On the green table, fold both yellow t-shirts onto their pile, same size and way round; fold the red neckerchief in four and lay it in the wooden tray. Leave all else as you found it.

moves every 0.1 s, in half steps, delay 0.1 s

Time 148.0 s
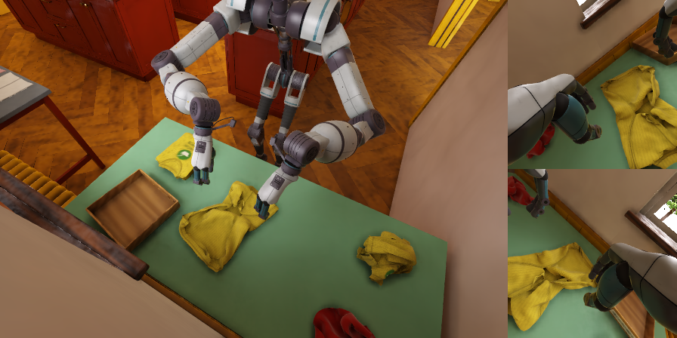C554 R460695383499600500482500402035t522531653i530586655m506586655e407659508 L516692350500600500561500579039t522472653i530412654m506413654e622675432

R516518501500466498500i500501500e493502511
R516520501500468498500e495502508
R516522501500468500500e497504506
R516524501500468500500e498510504
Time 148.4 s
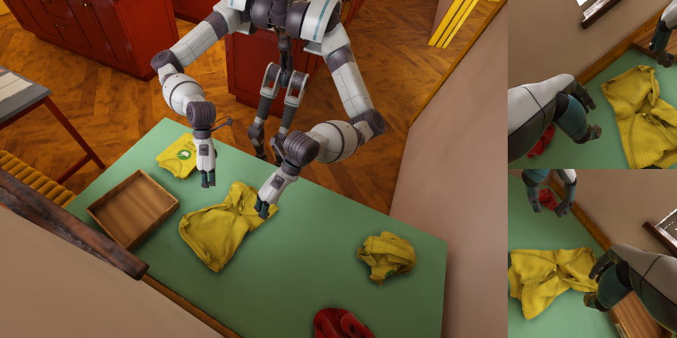C554 R463699383500600500505500400036t522530653i530586655m506586655e406660509 L516692350500600500561500579039t522472653i530412654m506413654e622674432

R518524500500468498500e500510502 L500500500e504494498
R518522498500468498500
R520524500500468498500
R520524500500466500500
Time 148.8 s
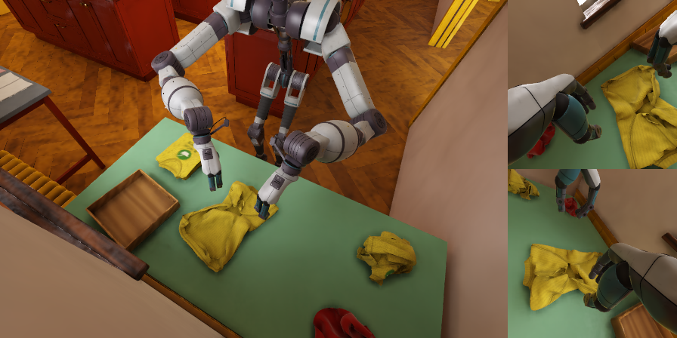C554 R467704383500600500528500404036t522530653i530587655m506586655e406661509 L516692350500600500561500579039t522472653i530412654m506413654e622674431

R520524500500466500500
R520524498500468500500
R522526498500468498500
R522528498500468498500
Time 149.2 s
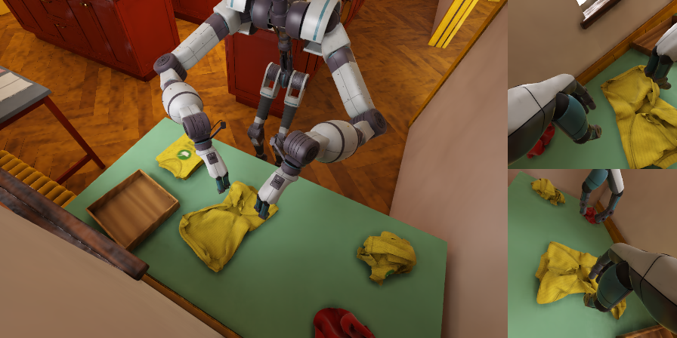C554 R471709383500600500549500413036t522530653i530587655m506586655e409664507 L516692350500600500561500579039t522472653i530412654m506413654e622674431

R524528498500468500500
R526530500500468500500
R526530498500468500500e525508482
R526532498500468500500e526508480
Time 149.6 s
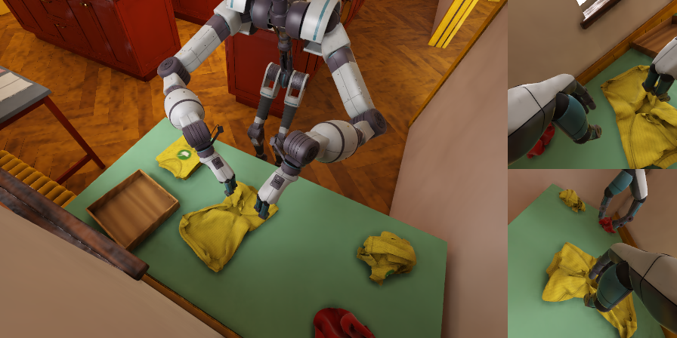C554 R476715383500600500567500426036t522530653i530587655m506586655e413666504 L516692350500600500561500579039t522472653i530412654m506413654e622674432

R530532495500466500500e532508475
R532536497500468500500
R532534495500468500500
R526530498500474500500
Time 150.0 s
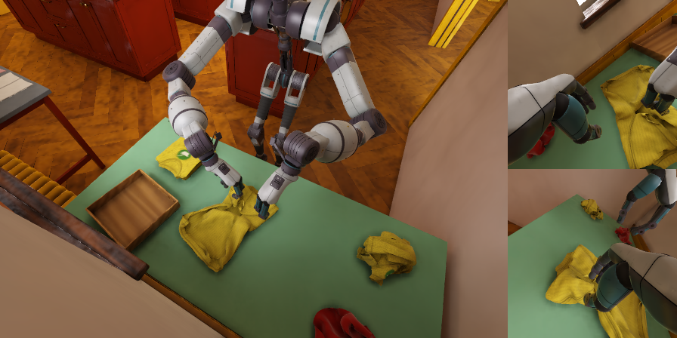C554 R482722382500600500582499443036t522530653i530587655m506586655e420668500 L516692350500600500561500579039t522472653i530412654m506413654e622674432

R520522498500480500500
R510512499
hold
R498500500
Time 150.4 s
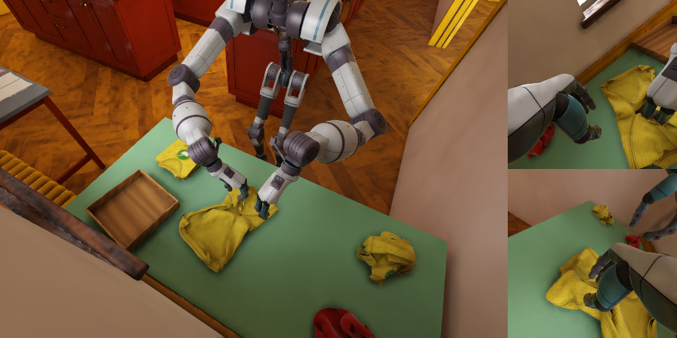C554 R485724382501600500587499451036t522530653i530587655m506586655e424670497 L516692350500600500561500579039t522472653i530412654m506413654e622674432

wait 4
R498502500
hold
hold
hold
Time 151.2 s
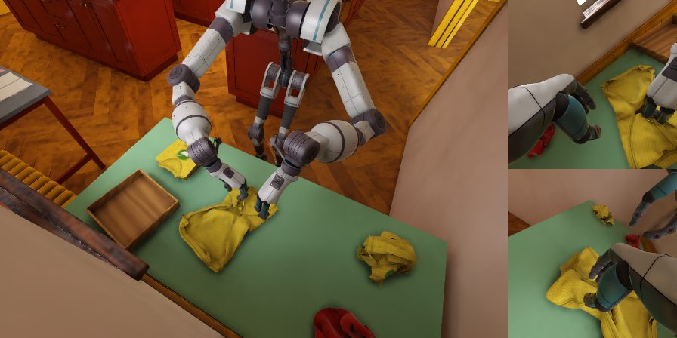C554 R485725382501600500587499451036t522530653i530587655m506586655e423670498 L516692350500600500561500579039t522472653i530412654m506413654e622674432

R500506498
R500514498
R502524500502500500500
R502528500
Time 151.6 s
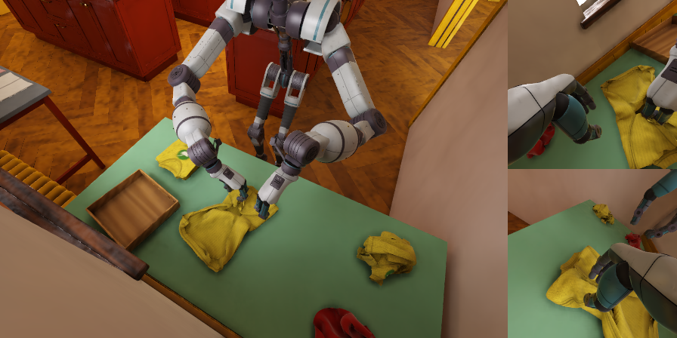C554 R485727382501600500587499451036t522530653i530587655m506586655e424671497 L516692350500600500561500579039t522472653i530412654m506413654e622674432

R502532500
R502532500500500502500
R502526500
R502518500
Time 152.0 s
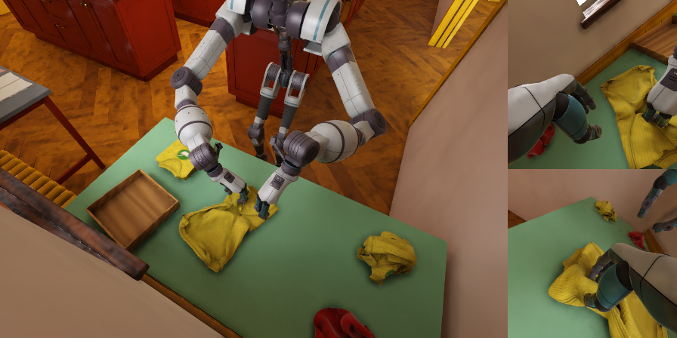C554 R485733382500600501587500451036t522530653i530587655m506586655e426673497 L516692350500600500561500579039t522472653i530412654m506413654e622674432

hold
R502504500
hold
hold
hold
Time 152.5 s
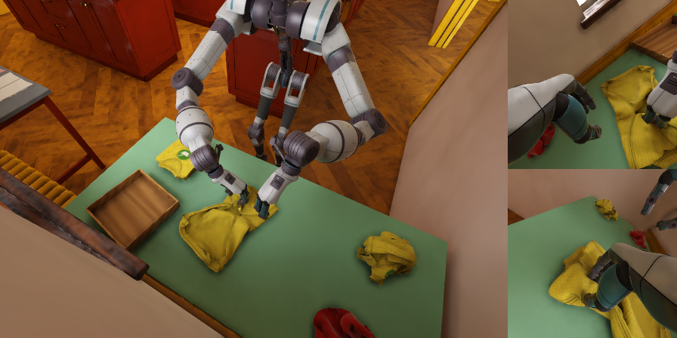C554 R485734382500600501587500451036t522530653i530587655m506586655e427674497 L516692350500600500561500579039t522472653i530412654m506413654e622674432

hold
Rt500503500i500497500m500496500
Rt500505500i500495500m500494500
hold
Rt500504500i500495500m500494500
Rt500503500i500495500m500494500
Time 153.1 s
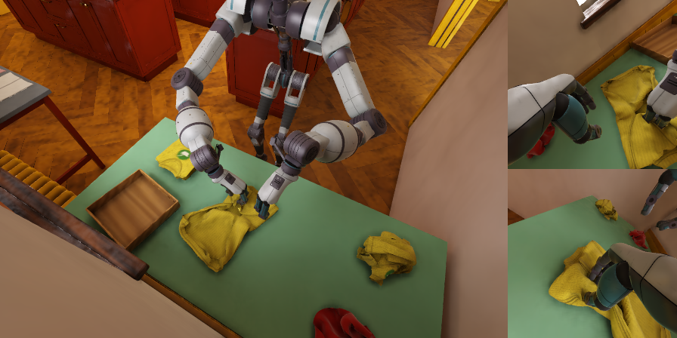C554 R485734382500600501587500451026t522534653i530582655m506581655e427674497 L516692350500600500561500579039t522472653i530412654m506413654e622674432

Rt500503500i500495500m500494500
Rt500504500i500495500m500494500
Rt500504500i500495500m500494500
Rt500504500i500495500m500494500
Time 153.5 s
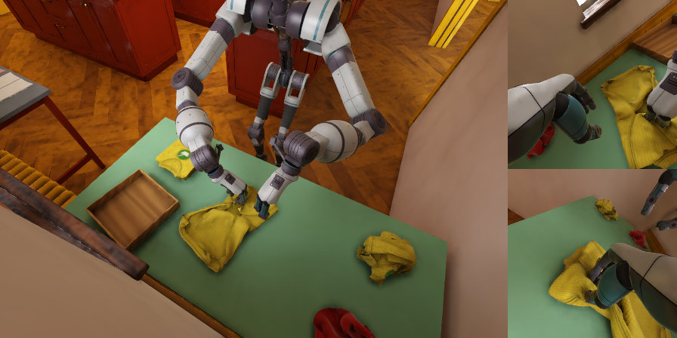C554 R485734382500600501587500451016t522538653i530576655m506573655e427674497 L516692350500600500561500579039t522472653i530412654m506413654e622674432

Rt500504500i500495500m500494499
Rt499505500i500495500m500494499
Rt499505500i500494500m500494500
Rt500505500i500494500m500495500
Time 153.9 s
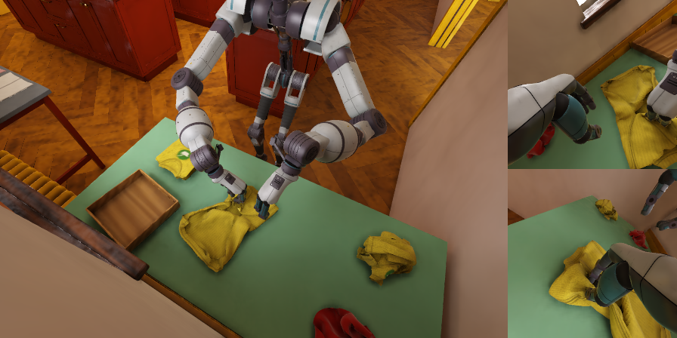C554 R485734382500600501587500451005t521543653i530570655m506566654e427674497 L516692350500600500561500579039t522472653i530412654m506413654e622674432

Rt500506500i500494500m500495500
Rt500507499i500493499
Rt500506499
Rt501509497i500493498m501496498
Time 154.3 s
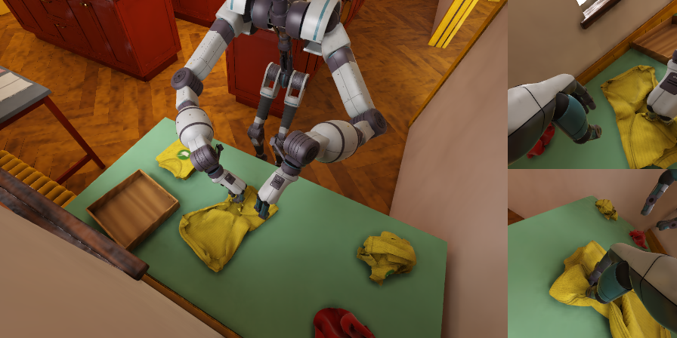C554 R485734382500600501587500451000t521544654i530565656m505563656e427674497 L516692350500600500561500579039t522472653i530412654m506413654e622674432

Rt501515495i500490496m501494497
Rt502519494i499487495m501493496
hold
hold
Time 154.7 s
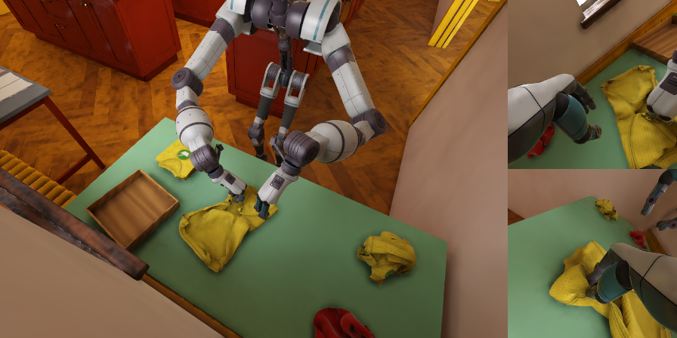C554 R485734382500600501587500451000t521545654i530565655m506562655e427674497 L516692350500600500561500579039t522472653i530412654m506413654e622674432

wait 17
R498492500
R496482502
R492470503e482482504
R491464507e478480506
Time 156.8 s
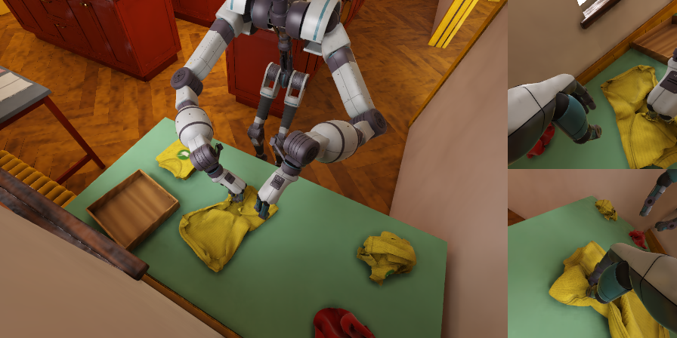C554 R485732382500600500587500451000t521545654i529565655m506562655e425672498 L516692350500600500561500579039t522472653i530412654m506413654e622674431

R487462509e479484510
R485466511500500498500e479488512
R481468514
R477472516500500500500
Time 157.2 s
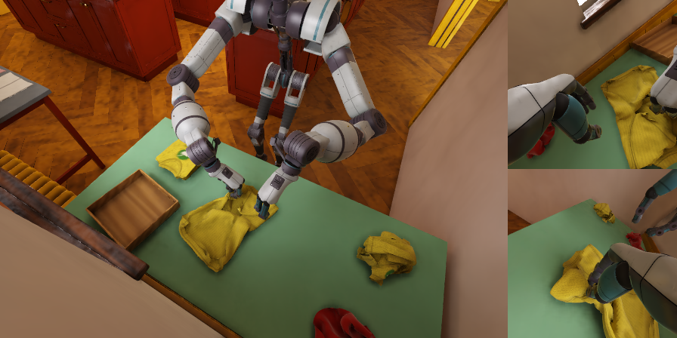C554 R482725384500600500587500451000t521545654i529565655m506562655e421669500 L516692350500600500561500579039t522472653i530412654m506413654e622674432

R477476516
R483484514
hold
R496498502
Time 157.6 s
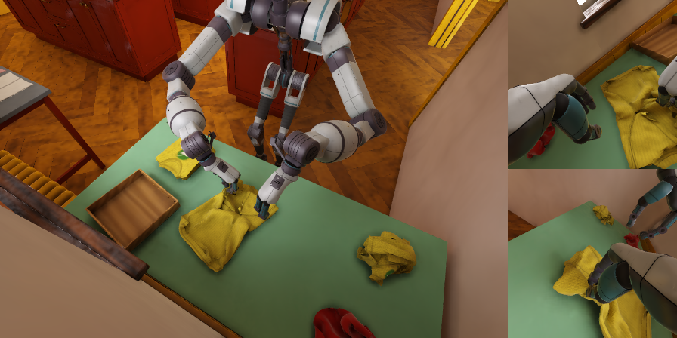C554 R478721387500600500587500451000t521545654i529565655m506562655e417668502 L516692350500600500561500579039t522472653i530412654m506413654e622674432

hold
hold
hold
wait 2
R494498505500502500500 L498504502500506500500t500499500i500501500
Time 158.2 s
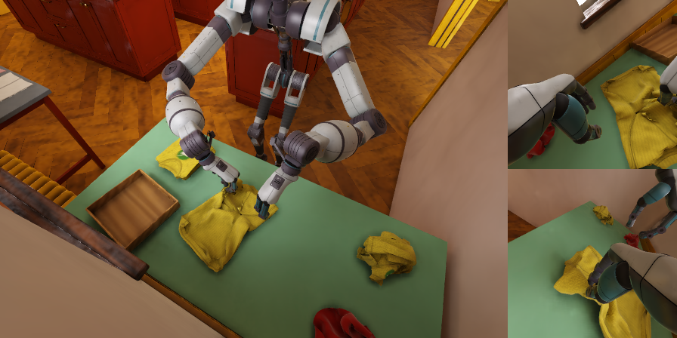C554 R478721387500600500587500451000t521545654i529565655m506562655e417668502 L516692350500600500561500579039t522472653i530412654m506413654e622674432

R487496509 L494508505500514500500
R477494516500504500500 L491512509500524500500
R474492520500506500500 L487516513500530500500
R470492521500506500500 L487518515500534500500
